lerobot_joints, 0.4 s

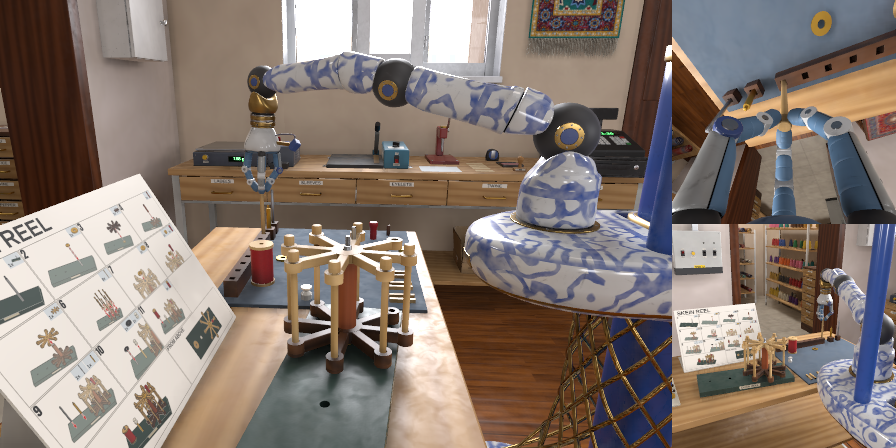R joints 15 69 -20 29 19 80 -65, 689 -225 166, 6 -2 -100, 76 65 3, 10, tips 0 -12 146, 12 7 146, -12 7 146. Torso joints 585. Base. Camera 419 904 405, 7 -96 -28, -100 -7 0
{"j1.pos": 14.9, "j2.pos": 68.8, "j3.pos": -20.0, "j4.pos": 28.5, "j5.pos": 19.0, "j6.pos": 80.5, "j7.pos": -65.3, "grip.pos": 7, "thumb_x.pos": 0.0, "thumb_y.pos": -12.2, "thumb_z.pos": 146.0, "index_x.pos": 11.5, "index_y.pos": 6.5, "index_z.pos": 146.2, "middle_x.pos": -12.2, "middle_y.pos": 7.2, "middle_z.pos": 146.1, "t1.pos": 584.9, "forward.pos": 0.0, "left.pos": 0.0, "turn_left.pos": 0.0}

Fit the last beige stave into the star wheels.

{"j1.pos": 15.1, "j2.pos": 66.7, "j3.pos": -20.1, "j4.pos": 26.6, "j5.pos": 18.4, "j6.pos": 84.0, "j7.pos": -64.9, "grip.pos": 0, "thumb_x.pos": 0.0, "thumb_y.pos": -2.9, "thumb_z.pos": 141.8, "index_x.pos": -0.2, "index_y.pos": 0.0, "index_z.pos": 139.3, "middle_x.pos": -0.2, "middle_y.pos": 0.5, "middle_z.pos": 139.8, "t1.pos": 584.9, "forward.pos": 0.1, "left.pos": 0.0, "turn_left.pos": 0.0}
